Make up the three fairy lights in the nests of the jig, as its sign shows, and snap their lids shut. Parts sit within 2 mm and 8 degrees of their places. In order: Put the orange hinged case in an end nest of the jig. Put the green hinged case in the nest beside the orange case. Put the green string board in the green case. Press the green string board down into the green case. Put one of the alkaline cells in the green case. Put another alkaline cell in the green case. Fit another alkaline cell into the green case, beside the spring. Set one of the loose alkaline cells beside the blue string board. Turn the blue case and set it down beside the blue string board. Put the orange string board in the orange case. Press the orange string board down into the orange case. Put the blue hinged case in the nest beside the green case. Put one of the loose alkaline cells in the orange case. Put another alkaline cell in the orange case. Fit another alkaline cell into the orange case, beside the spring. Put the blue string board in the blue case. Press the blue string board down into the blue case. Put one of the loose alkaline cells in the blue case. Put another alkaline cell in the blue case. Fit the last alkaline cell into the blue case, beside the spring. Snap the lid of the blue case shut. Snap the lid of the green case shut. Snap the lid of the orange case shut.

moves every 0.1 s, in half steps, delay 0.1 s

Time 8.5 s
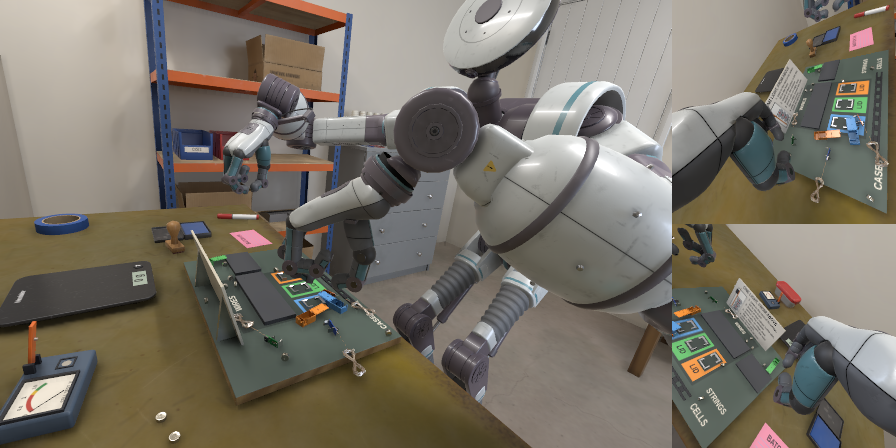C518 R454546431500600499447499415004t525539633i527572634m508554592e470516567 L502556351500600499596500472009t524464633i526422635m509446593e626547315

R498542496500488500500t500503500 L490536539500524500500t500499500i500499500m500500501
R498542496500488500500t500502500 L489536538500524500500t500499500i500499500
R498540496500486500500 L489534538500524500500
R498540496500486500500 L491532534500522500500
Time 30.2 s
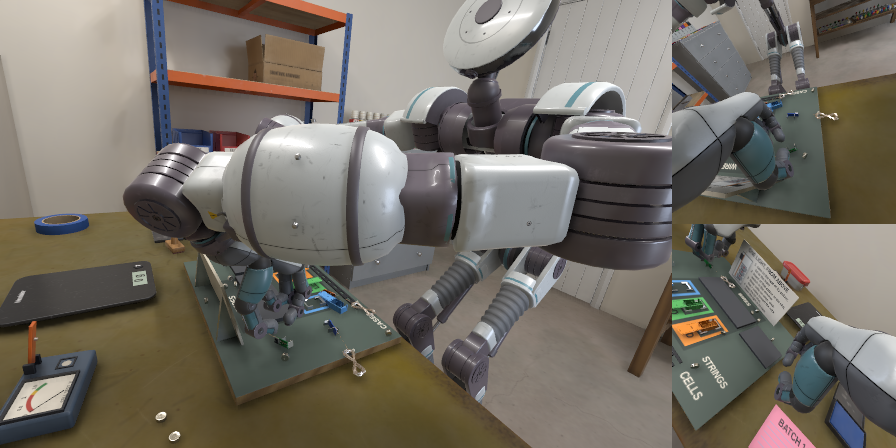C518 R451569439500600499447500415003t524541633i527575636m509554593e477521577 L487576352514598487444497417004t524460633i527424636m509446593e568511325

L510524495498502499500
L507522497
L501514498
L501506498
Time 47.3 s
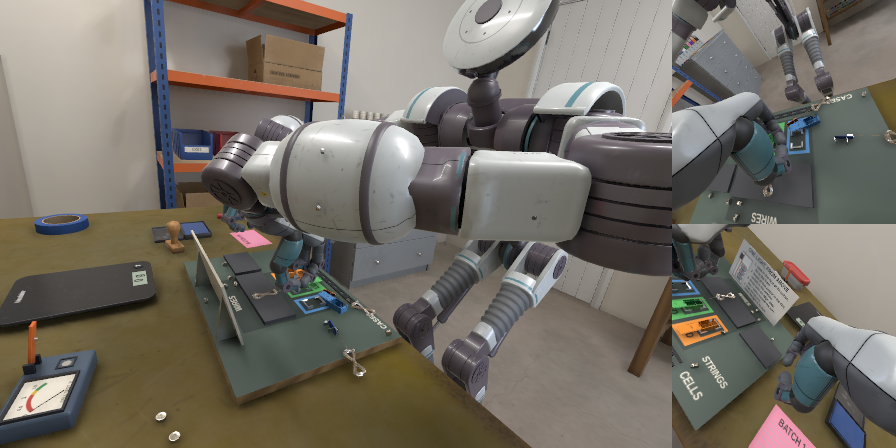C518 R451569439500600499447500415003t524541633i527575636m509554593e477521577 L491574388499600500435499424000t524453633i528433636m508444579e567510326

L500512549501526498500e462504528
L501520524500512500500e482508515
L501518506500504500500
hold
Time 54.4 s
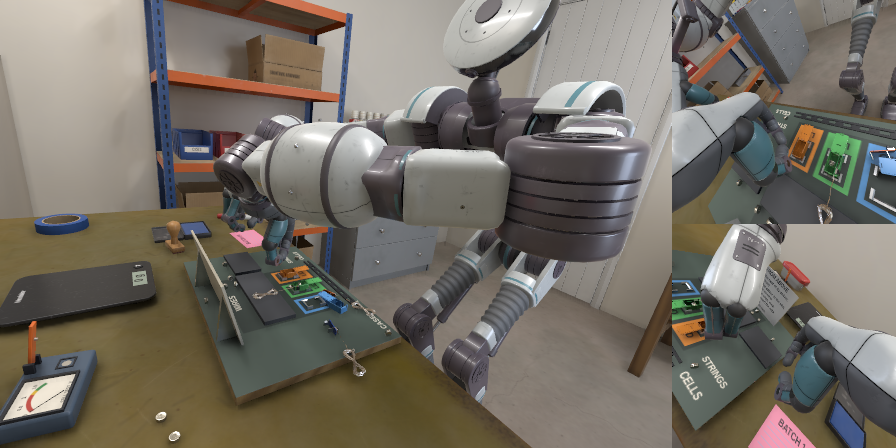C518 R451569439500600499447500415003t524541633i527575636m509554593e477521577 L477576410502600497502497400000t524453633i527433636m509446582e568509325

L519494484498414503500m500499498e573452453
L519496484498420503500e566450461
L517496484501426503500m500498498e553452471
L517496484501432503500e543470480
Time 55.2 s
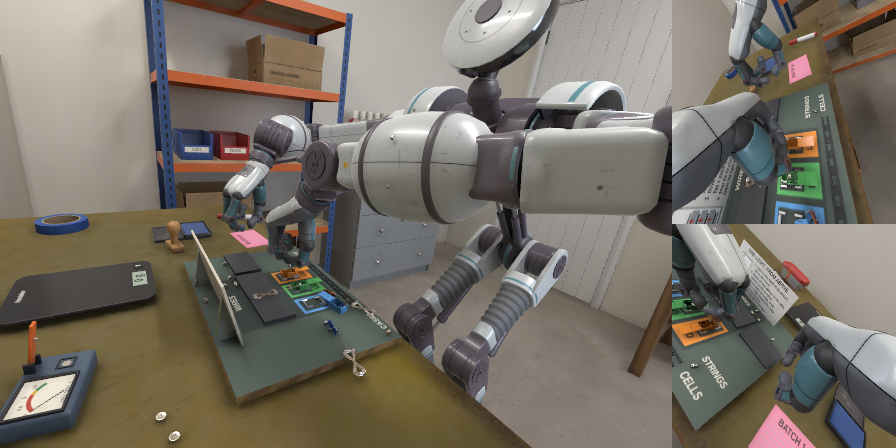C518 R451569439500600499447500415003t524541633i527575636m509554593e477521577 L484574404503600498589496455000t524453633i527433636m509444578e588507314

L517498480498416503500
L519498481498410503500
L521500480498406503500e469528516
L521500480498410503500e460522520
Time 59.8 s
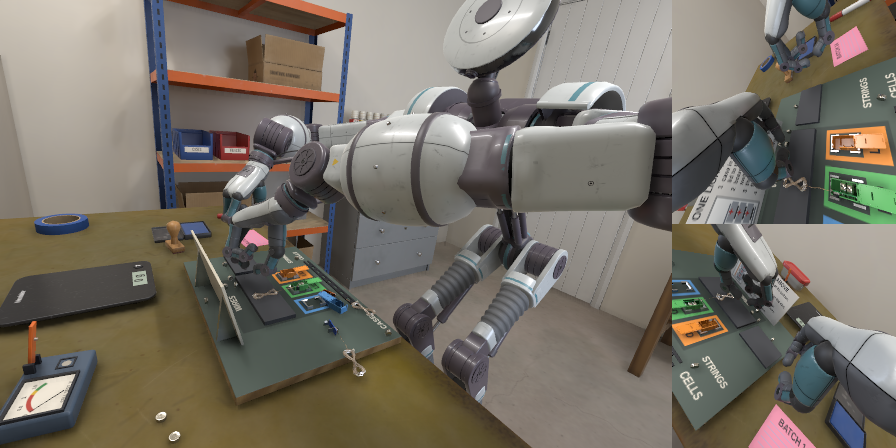C518 R451569439500600499447500415003t524541633i527575636m509554593e477521577 L463573391484598485586507449003t524459633i526425636m509446593e581496317

L450496490487556499500e453454527
L458502493489546498500e460486523
L473514495494530499500e476510513
L487522499497516498500e483520508
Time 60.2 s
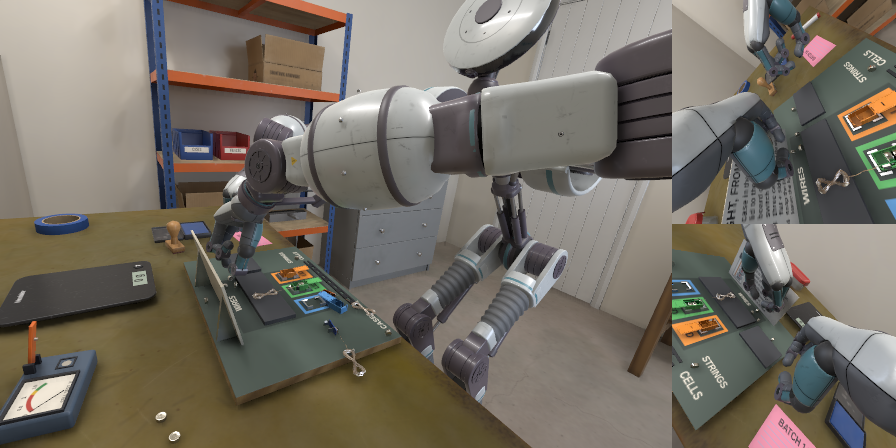C518 R451569439500600499447500415003t524541633i527575636m509554593e477521577 L454573390480597484565501424003t524459633i526424636m509446593e573491321

Le493512503
L498504499500502500500
hold
L500500500
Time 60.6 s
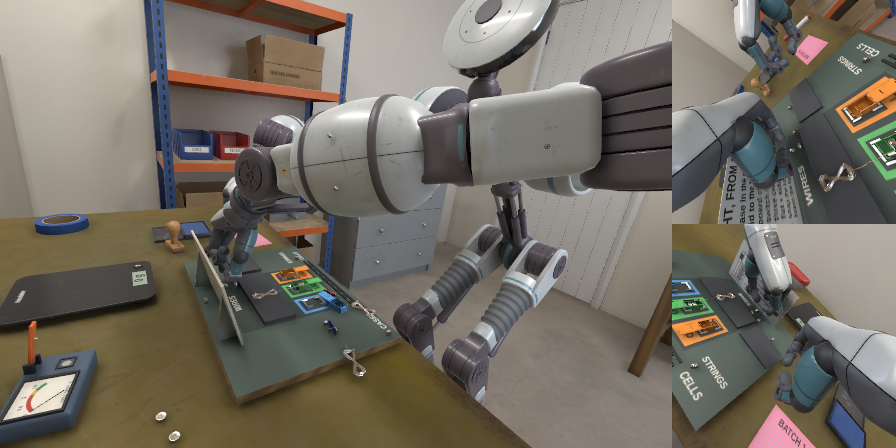C518 R451569439500600499447500415003t524541633i527575636m509554593e477521577 L453575389480597484563500422003t524459633i526425636m509446593e572493322

L500504500500502500500
L500516500500506500500
L502526501500508500500
L502528501500506500500
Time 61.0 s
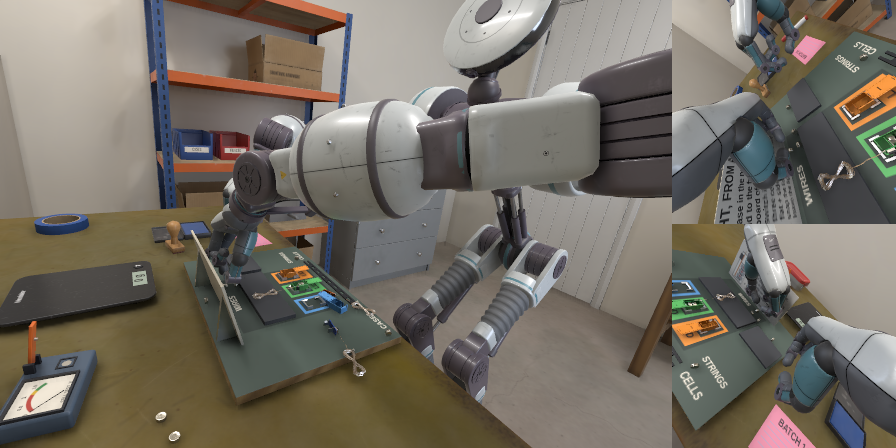C518 R451569439500600499447500415003t524541633i527575636m509554593e477521577 L453578390479597484560500420003t524459633i526425636m509446593e572496322

L500520500e496506502
hold
hold
L500500500
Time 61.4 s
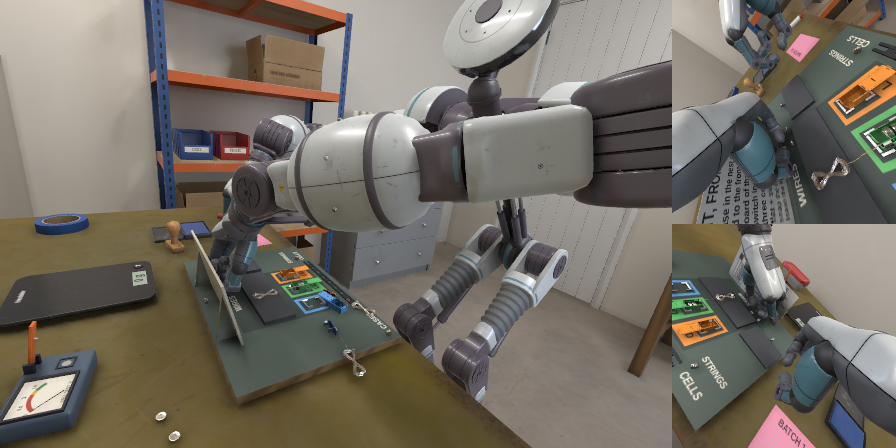C518 R451569439500600499447500415003t524541633i527575636m509554593e477521577 L453580390479597485559500419003t524459633i526425636m509446593e572496322

Lt500497500i500503500
Lt500495500i501505500
Li501505500
Lt500496500i501505500
Lt500497500i500505500
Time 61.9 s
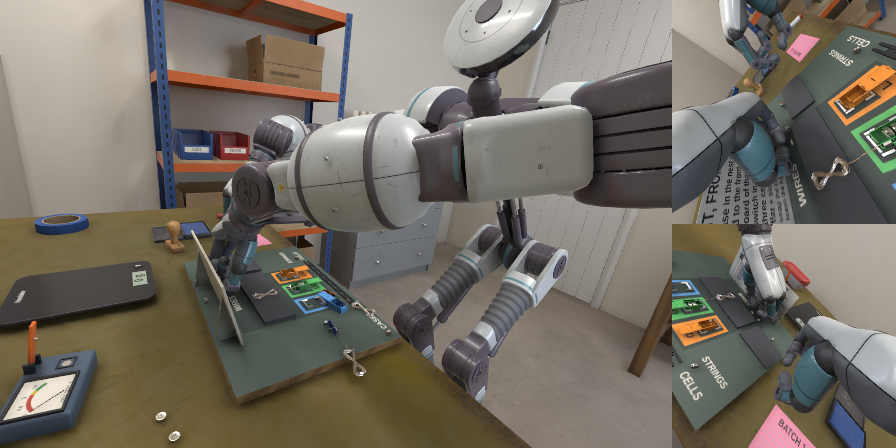C518 R451569439500600499447500415003t524541633i527575636m509554593e477521577 L453581390479597485559500419000t524455633i527429636m509446593e572496322

Lt500497500i500505500
Lt500496500
Lt500500499i500502499
Lt501497497i501504497m500500498
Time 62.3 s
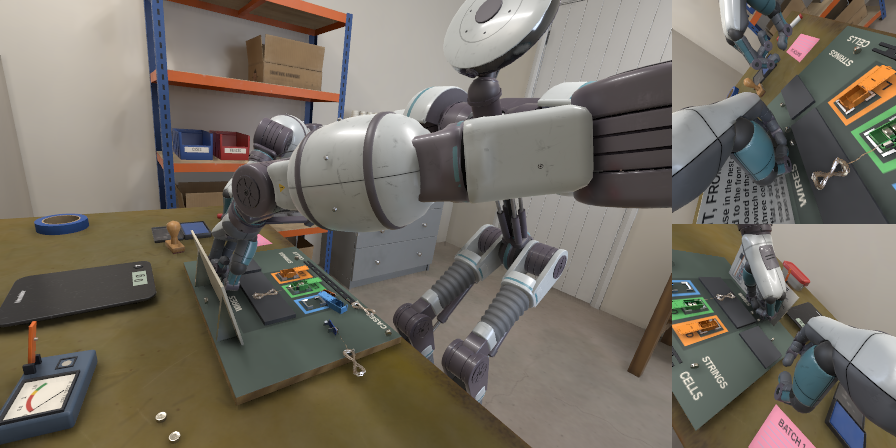C518 R451569439500600499447500415003t524541633i527575636m509554593e477521577 L453580390479597485559500419000t524453634i527433637m509446593e572496322

Lt501495496i501506495m500501496
Lt501493496i501507496
L500494500m500500496
L504480500502496501500m500500496
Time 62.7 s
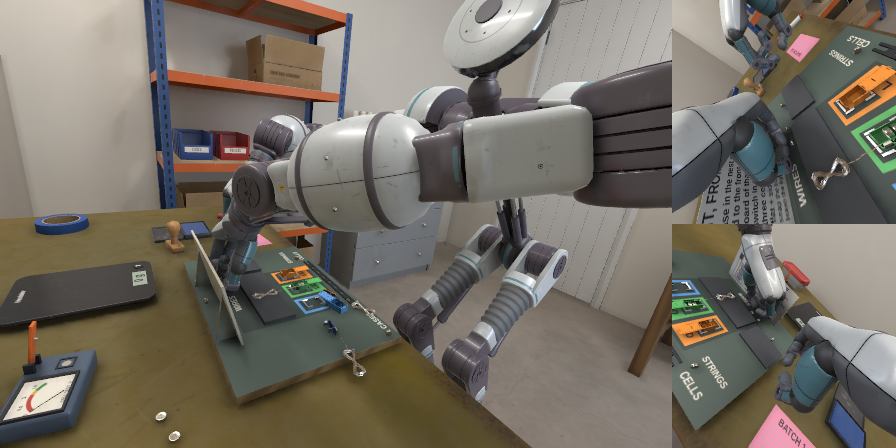C518 R451569439500600499447500415003t524541633i527575636m509554593e477521577 L453581390479597485559500419000t524453633i527433636m509446589e572496322

L512472503506486499500m500500496
L527476505511468497500m500500496e529494483
L542486507517452496500e546532474
L551494508518440494500m500500496e554578472
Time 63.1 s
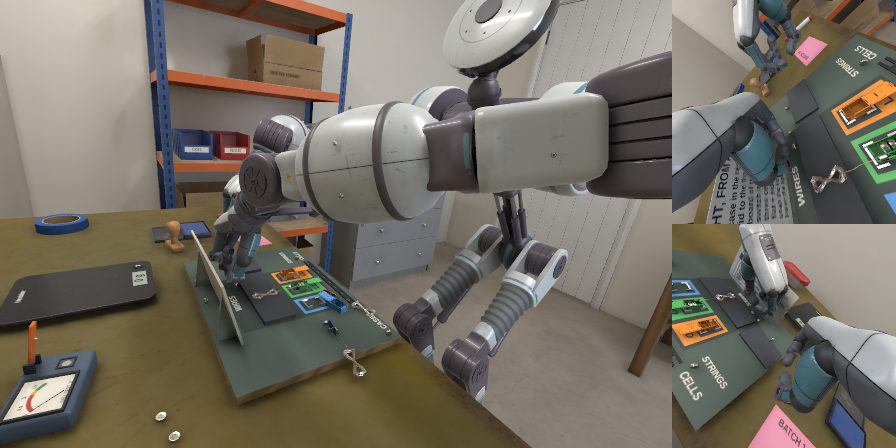C518 R451569439500600499447500415003t524541633i527575636m509554593e477521577 L457576391482598487571503429000t524453633i527433636m509446584e578497319

L551496508519434493500e557604476
L556500508517430492500m500500497e546596486
L560498509516424489500m500499498e529562494
L564494511515420488500e515534498
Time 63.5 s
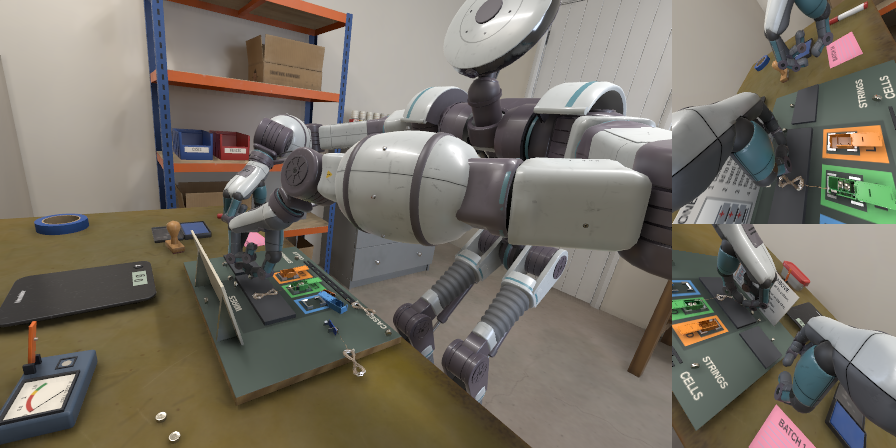C518 R451569439500600499447500415003t524541633i527575636m509554593e477521577 L469575392492599494595505469000t524453633i527433636m509446580e587514315

L571496515514414485500m500498498e498520503
L575496516513406480500e476512513
L572496516509408477500e460508520
L563498515505420477500e448494524
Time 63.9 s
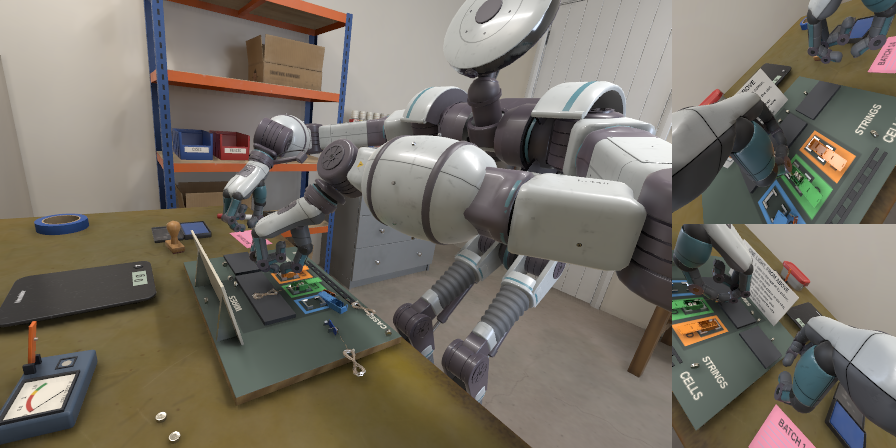C518 R451569439500600499447500415003t524541633i527575636m509554593e477521577 L484574395504600504595495531000t524453633i527433636m509444578e585518317

L547508512500444481500e455488519
L526520507498468487500e470496514
L512522503498486492500
hold
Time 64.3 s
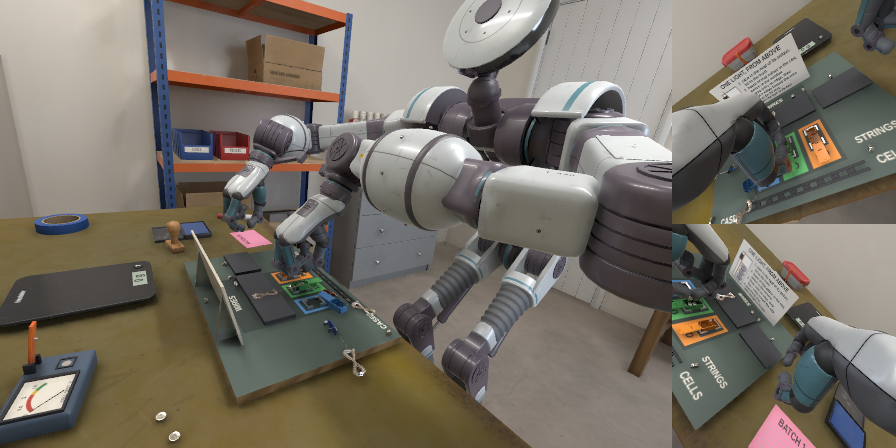C518 R451569439500600499447500415003t524541633i527575636m509554593e477521577 L492576397511599509578486562000t524453633i527433636m509444578e580517319

hold
hold
L500502500504502493500
L499502497507504488500
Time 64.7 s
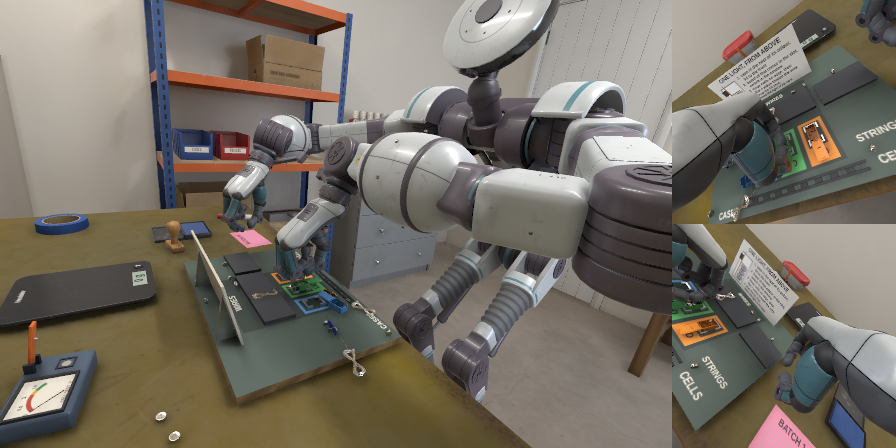C518 R451569439500600499447500415003t524541633i527575636m509554593e477521577 L492577397512599509577485562000t524453633i527433636m509444578e579517319

L498502496509504485500
L497502498510504487500
L500504500508502491500
L500504500
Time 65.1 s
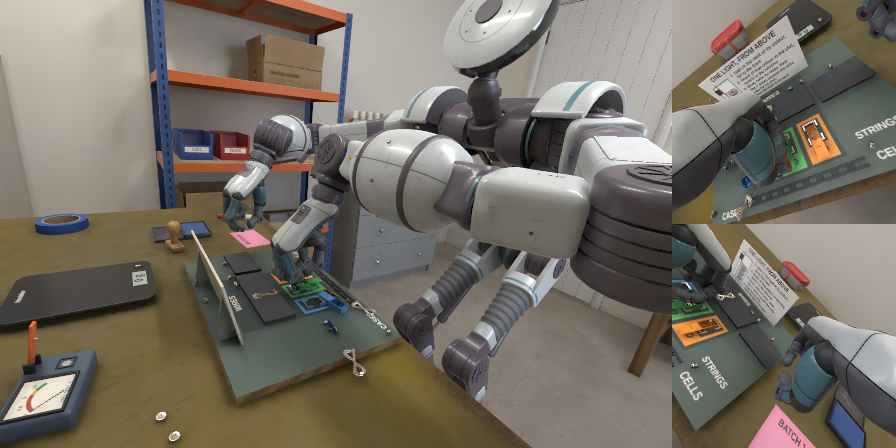C518 R451569439500600499447500415003t524541633i527575636m509554593e477521577 L492578397522597514577474559000t524453633i527433636m509444578e579518319

L498502499500500500500
L498502499498500503500
L498502499
L498502499498500503500
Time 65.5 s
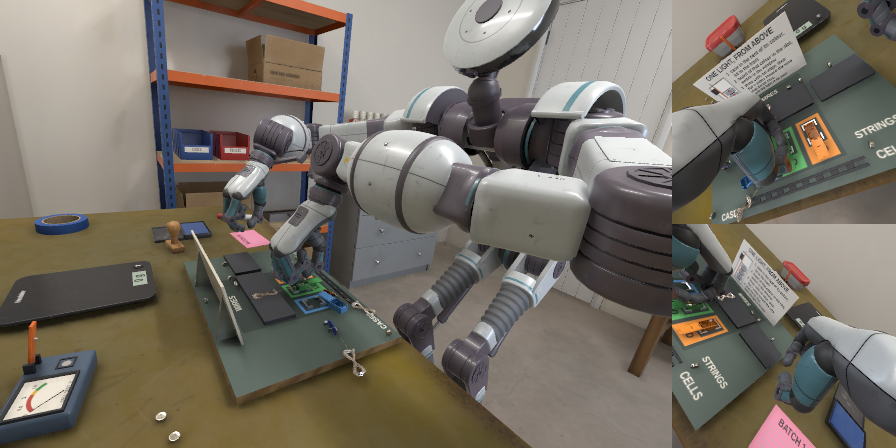C518 R451569439500600499447500415003t524541633i527575636m509554593e477521577 L492578397522597514577474559000t524453633i527433636m509444578e579518319

L500502500494500510500
L503502502490500517500e505496496
L505502503487500520500
L505504503487500520500
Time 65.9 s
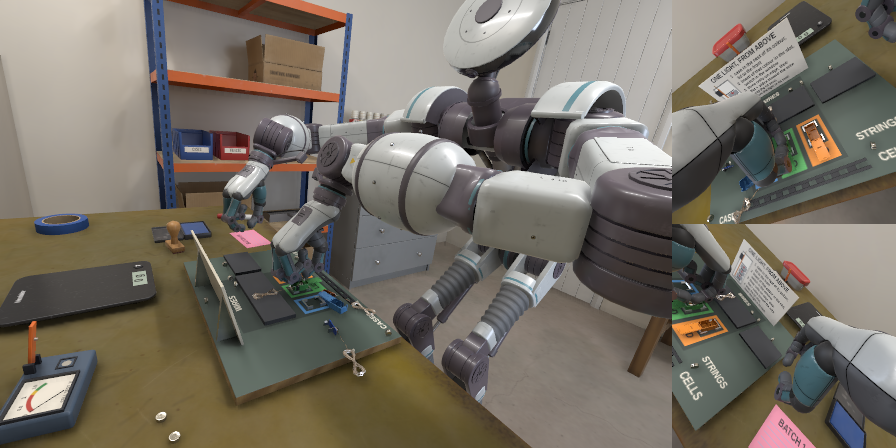C518 R451569439500600499447500415003t524541633i527575636m509554593e477521577 L492578397514599510578483560000t524453633i527433636m509444578e580518319

L503506502490500517500
L503508502490500513500
hold
L500508500498500503500
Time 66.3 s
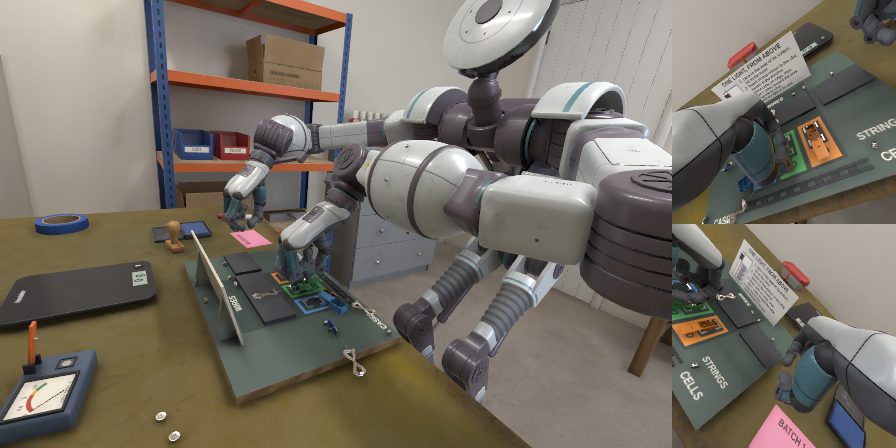C518 R451569439500600499447500415003t524541633i527575636m509554593e477521577 L492578397503600502580497560000t524454633i527433636m509444578e580519319

L500508500
Lt501495498i501505497
Lt500498499i500502499
Lt500501500i500499500
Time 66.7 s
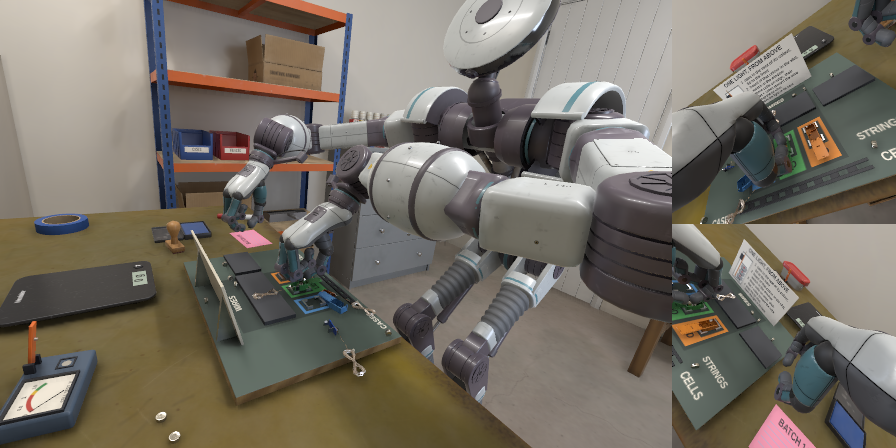C518 R451569439500600499447500415003t524541633i527575636m509554593e477521577 L492578397501600502580498560000t524454633i528433635m509444578e581519319

hold
Lt500501501i500499500
Lt500501500i500499500
Lt500504500i499497500
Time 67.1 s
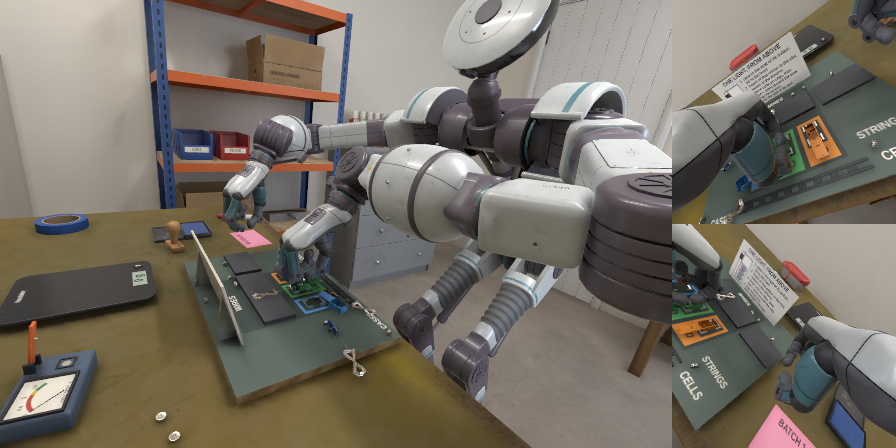C518 R451569439500600499447500415003t524541633i527575636m509554593e477521577 L492579397502600502580497560000t524455633i527432636m509444578e581519319

Lt500507500i499492499m500501504
Lt500505500i499494499m500502509
Lt501502501m500502509
Lt501498500m500501509
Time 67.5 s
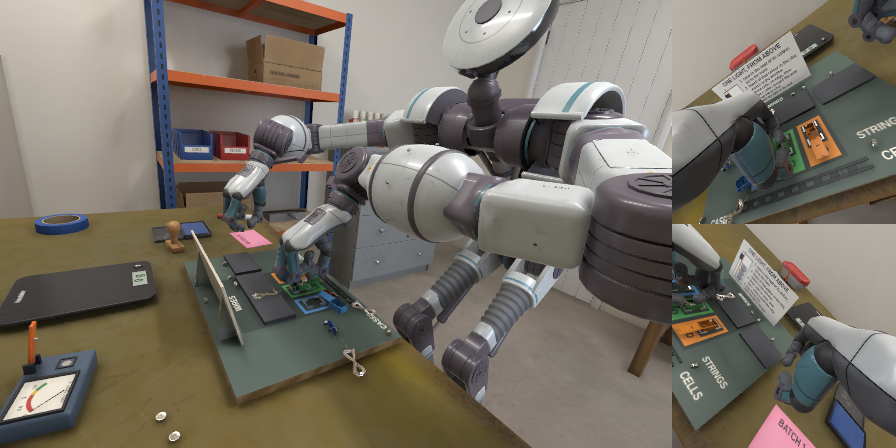C518 R451569439500600499447500415003t524541633i527575636m509554593e477521577 L492579397502600502580497560005t524461633i527425635m509446584e581519319

Lm500500506
Lt500498500
Lm500499502
hold
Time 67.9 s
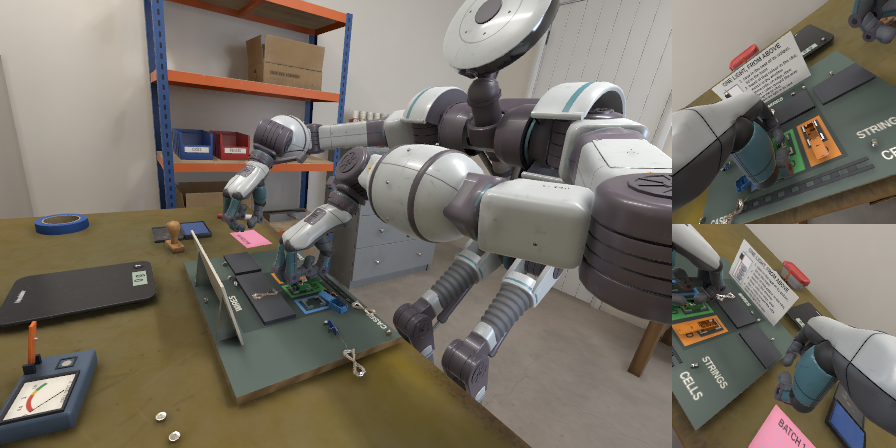C518 R451569439500600499447500415003t524541633i527575636m509554593e477521577 L492579397502600502580497560003t524459633i527425635m509446592e581519319

hold
L500498500496496502500
L501498498495494504500t500499500i500501500
L502498501497494505500t500495500i501504501
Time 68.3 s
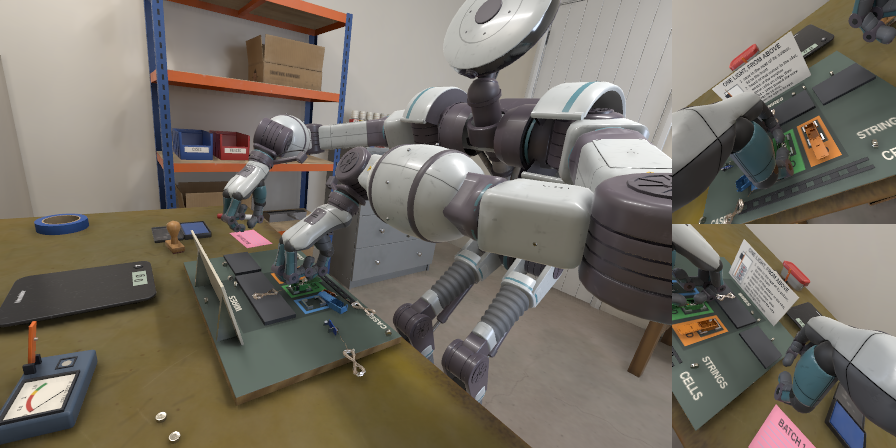C518 R451569439500600499447500415003t524541633i527575636m509554593e477521577 L492579397501600501579499562003t524458633i527425635m509445592e580520319

hold
Lt500496500i501505500
Lt500502500i500505500
Li500505500
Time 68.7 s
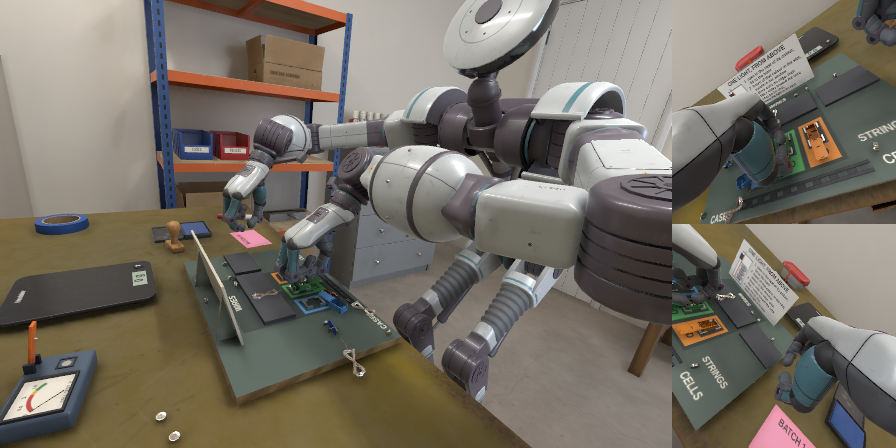C518 R451569439500600499447500415003t524541633i527575636m509554593e477521577 L492579397499600500577501563000t524454633i528430636m509445592e580520319

Lt500501500i500500499
Lt500496499i500502499m500500499
Lt501494498i501503498m500501496
L500502500i500503499
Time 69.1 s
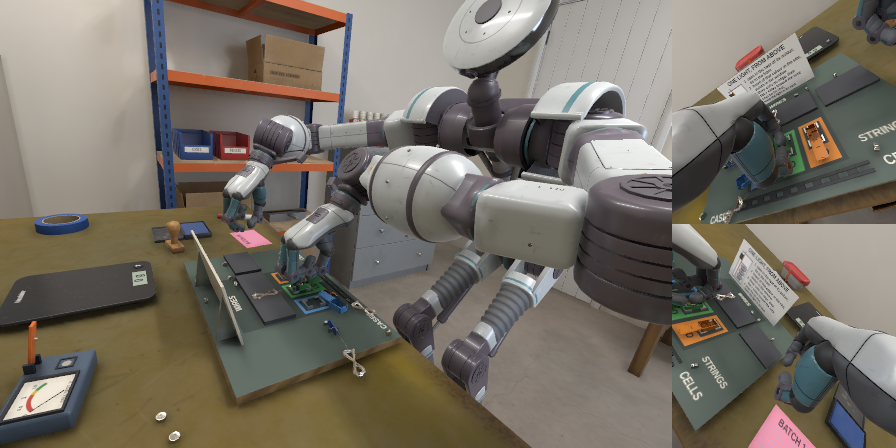C518 R451569439500600499447500415003t524541633i527575636m509554593e477521577 L492579397499600500577501563000t524455633i528433635m509445592e580520319

Lm500500496
L498506499i500502499m500500496
Lt500495498m500500496
Li500503499m500500496
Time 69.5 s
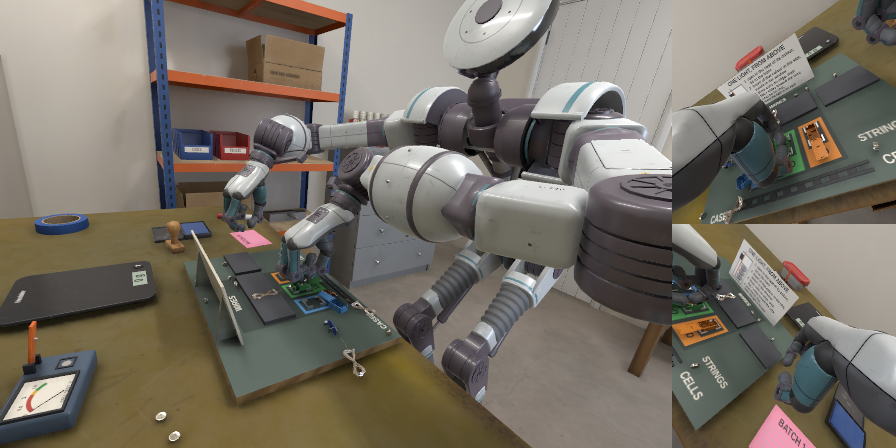C518 R451569439500600499447500415003t524541633i527575636m509554593e477521577 L492579397499600500578501563000t524455633i528433634m509446586e580520320

Lt500496499i500501500
hold
L499504497t500496498m500500501
hold
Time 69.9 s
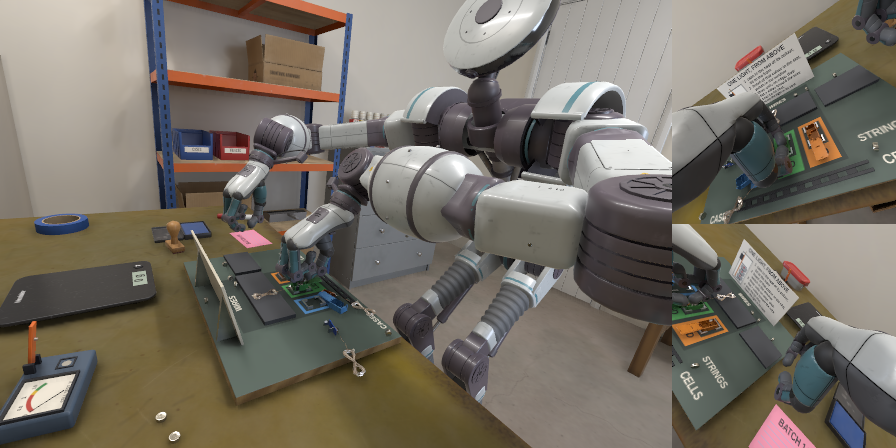C518 R451569439500600499447500415003t524541633i527575636m509554593e477521577 L492579397499600500578501563000t524455633i528434634m509446583e580520319

L499502497
L498500499t500497499
Lt500499500
Lt500501500i500500499
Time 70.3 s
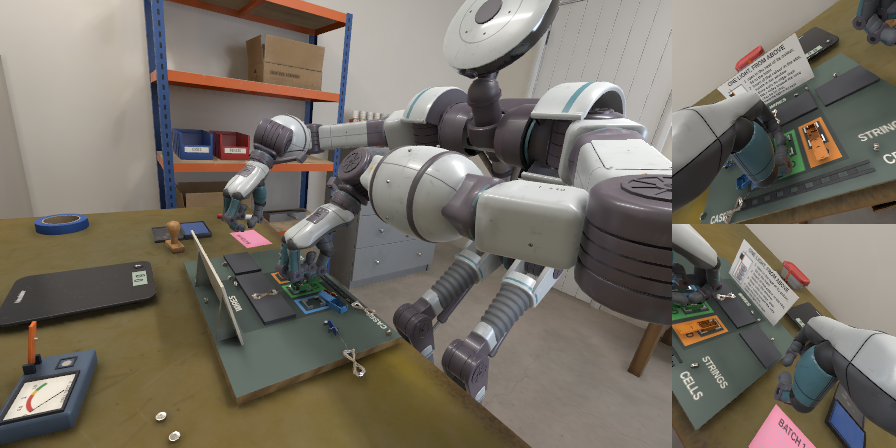C518 R451569439500600499447500415003t524541633i527575636m509554593e477521577 L492579397499600500577501563000t524455633i528433635m509446584e580520319

Li500499500m500500499
Lt500502500i500498500
hold
Lt500504500i499496500
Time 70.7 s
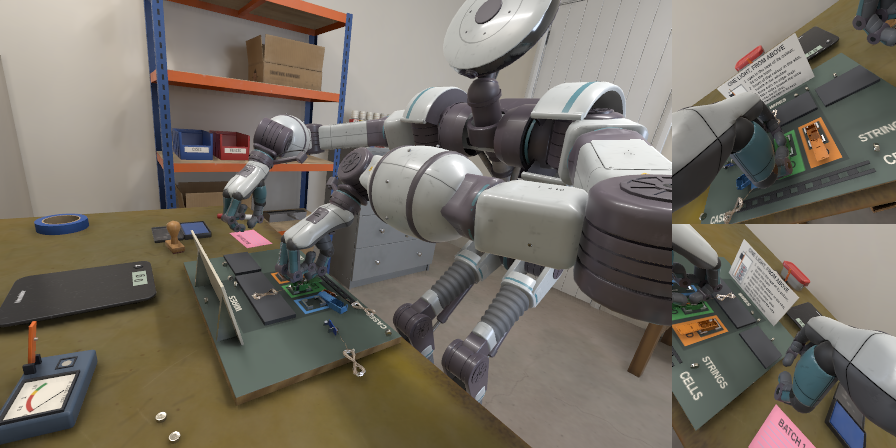C518 R451569439500600499447500415003t524541633i527575636m509554593e477521577 L492579397499600500577501563000t524456633i528432634m509446584e580520319

Lt500504500i499496500
Lt500502500i499495500m500500503
Li499496501m500500506
Lt500499500m500500507
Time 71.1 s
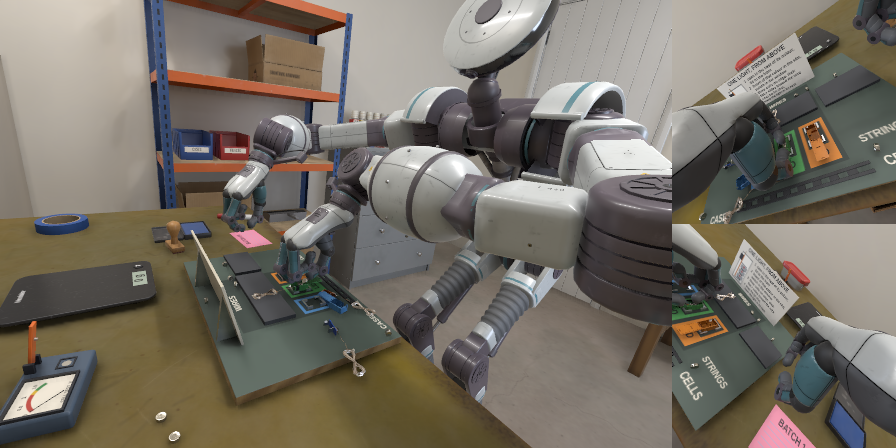C518 R451569439500600499447500415003t524541633i527575636m509554593e477521577 L492579397499600500577501563003t524460633i527427634m509446585e580520319

Lm499500506
L498500499i500499500
L497500498
L497500498
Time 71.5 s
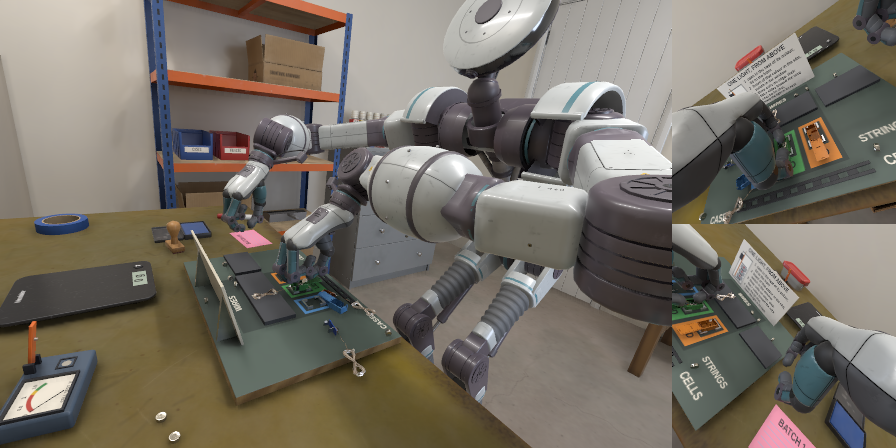C518 R451569439500600499447500415003t524541633i527575636m509554593e477521577 L492579397499600500577501563003t524459633i527425635m508446592e580520319

L497500498
L497500498t501498499
hold
hold
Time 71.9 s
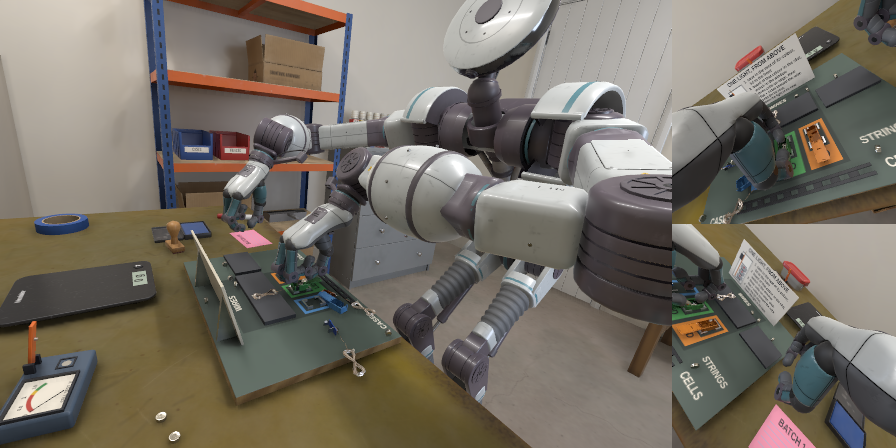C518 R451569439500600499447500415003t524541633i527575636m509554593e477521577 L491579396499600500577501563004t524460634i527425635m508446592e580520319

Lt501497499
hold
Lt501496499
hold
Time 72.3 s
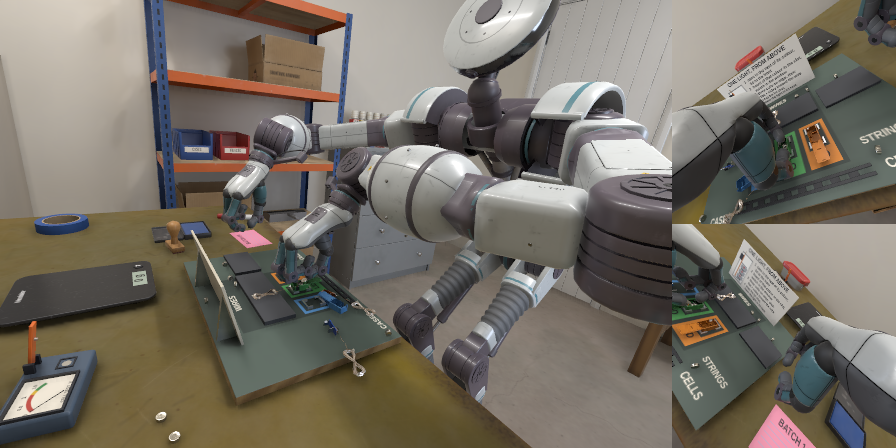C518 R451569439500600499447500415003t524541633i527575636m509554593e477521577 L491579396499600500577501563004t524460633i527425635m508446592e580520319

L497500498
Lt501496499
L497500498t501495499
hold
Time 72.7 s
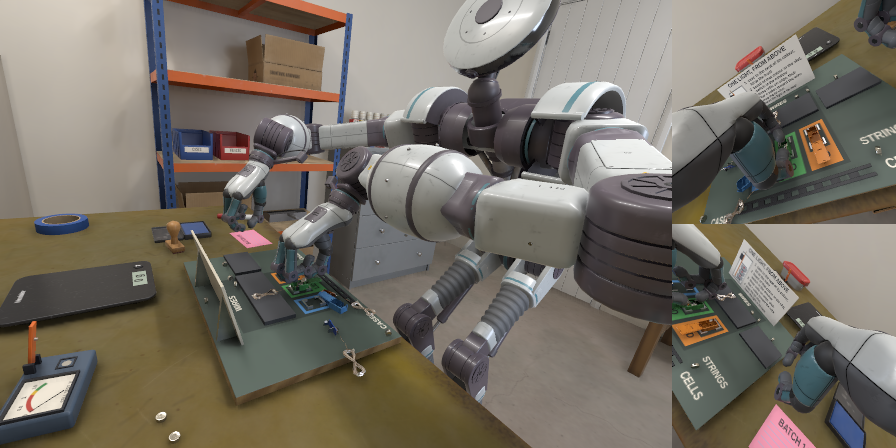C518 R451569439500600499447500415003t524541633i527575636m509554593e477521577 L491578396499600500577501563003t524459633i527425635m508446592e580520319

L498502496
hold
L498502499t500500501
Lt500502501
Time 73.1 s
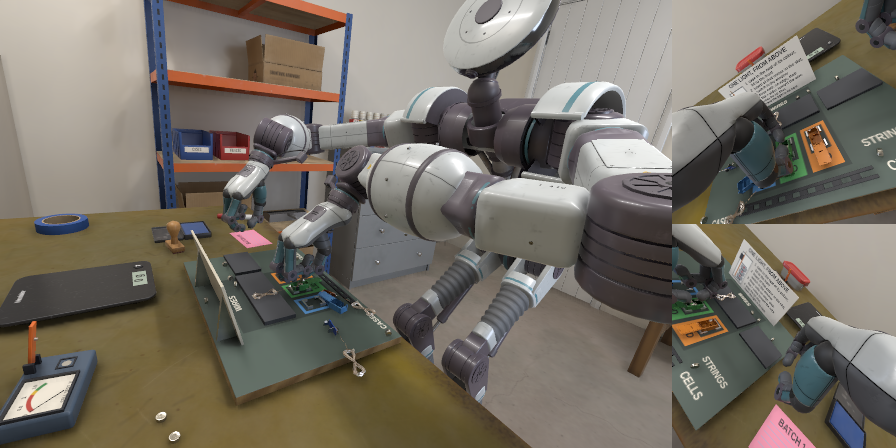C518 R451569439500600499447500415003t524541633i527575636m509554593e477521577 L491578396499600500577501563000t525454632i527425635m508446592e580520319

Lt500503502
L500502500t500504502
Lt500504502
Lt500504502
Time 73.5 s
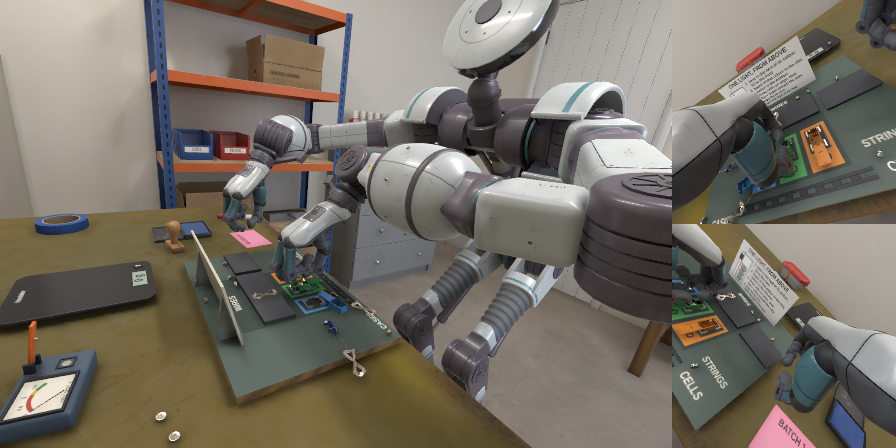C518 R451569439500600499447500415003t524541633i527575636m509554593e477521577 L491578396499600500577501563000t525456632i527425635m508446592e580519319

hold
Lt500503502
Lt500503502
hold
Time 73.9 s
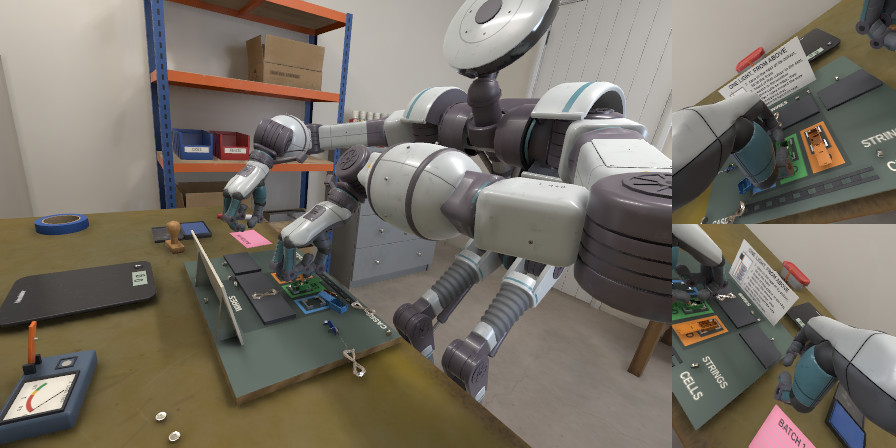C518 R451569439500600499447500415003t524541633i527575636m509554593e477521577 L491578396499600500577501563002t524458633i527425635m508446592e580519319

hold
hold
hold
Lt500500501
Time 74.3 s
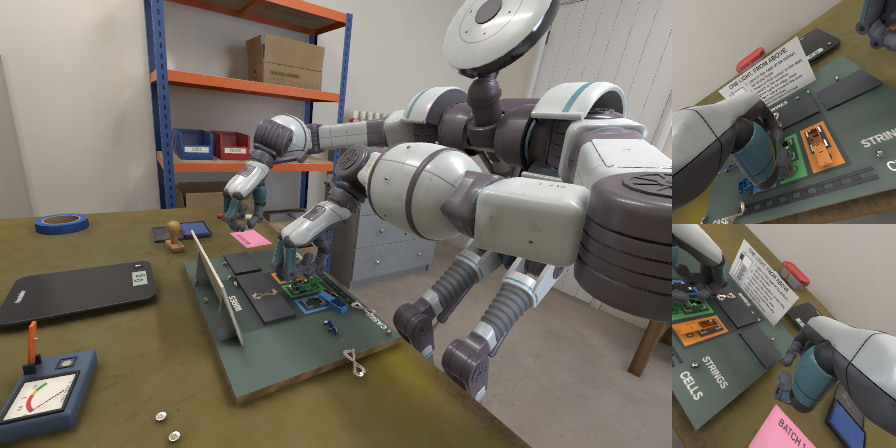C518 R451569439500600499447500415003t524541633i527575636m509554593e477521577 L491577396499600500577501563004t524460634i527425635m508446592e580519319

L498504499e497492501
Le498492499
L497504498t501500501
Lt501500500
